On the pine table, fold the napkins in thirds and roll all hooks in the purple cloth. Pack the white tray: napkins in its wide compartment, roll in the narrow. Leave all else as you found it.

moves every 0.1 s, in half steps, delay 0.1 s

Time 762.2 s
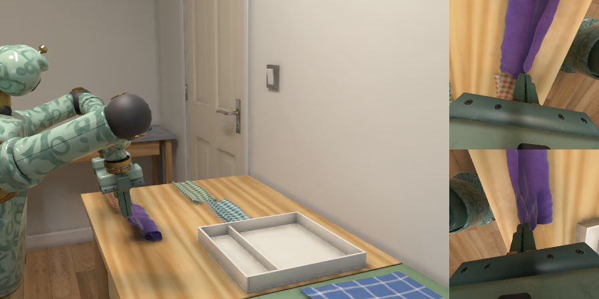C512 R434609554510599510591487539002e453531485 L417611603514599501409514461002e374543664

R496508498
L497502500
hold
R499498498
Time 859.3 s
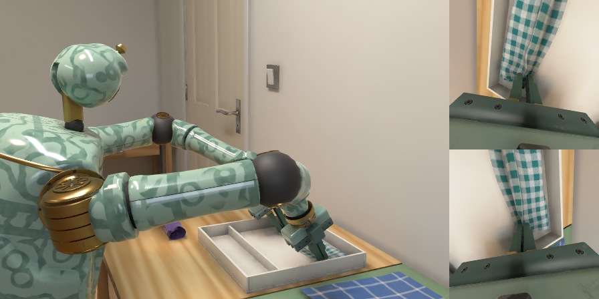C512 R560622518544586524580450534002e520550439 L541622567549586514421550466009e453555592

hold
hold
R496498498 L494500499
R492498496 L492498499
R492498496 L490498497
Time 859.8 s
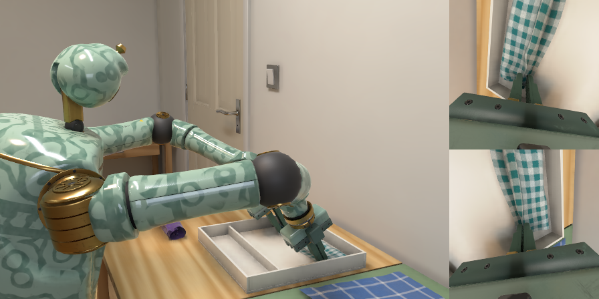C512 R560623518544586524580450534002e520550439 L540622567549586514421550466009e453555593

R495496496500500500510 L495496496500500500505
R496494498500500500507 L497494500
R496498498500500500506 L499494498500500500508
R500494500 L499494498
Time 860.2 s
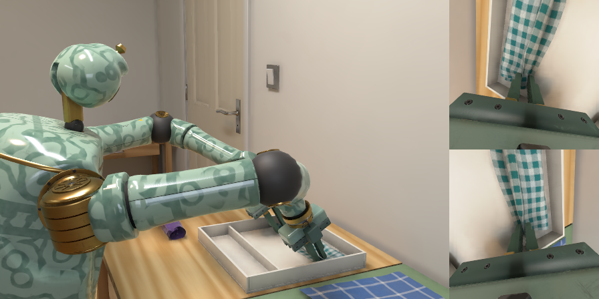C512 R559621517544586525579450534018e520549438 L539622566549586514421550466022e453554593

L499494498
R499496498
hold
hold
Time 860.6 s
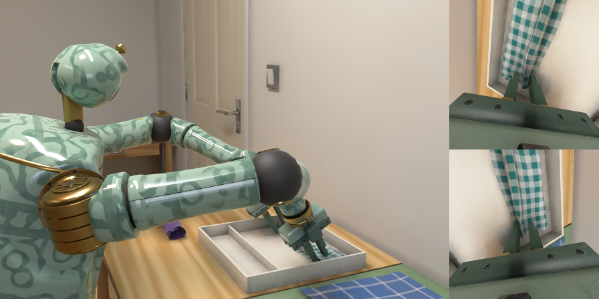C512 R559621517544586525579450534018e520549438 L539621566549586514421550466022e453554593

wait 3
R497496500 L496496498
R496494498 L495492496
R492488496 L492488496
R488484494 L488486494
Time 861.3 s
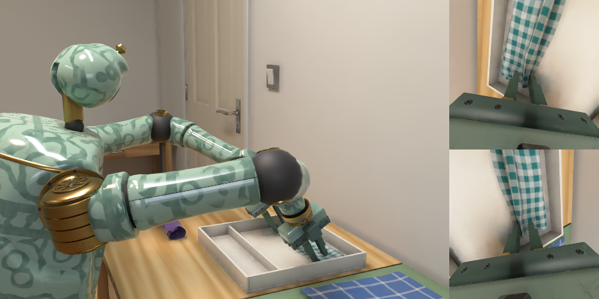C512 R558620517544586525579450534018e520548437 L539620566549586514420550466022e452553594

R484480492 L485482494
R482478493 L482478493
R481478492e495476491 L482476493
R483476491498500501500 L481476492498500501500
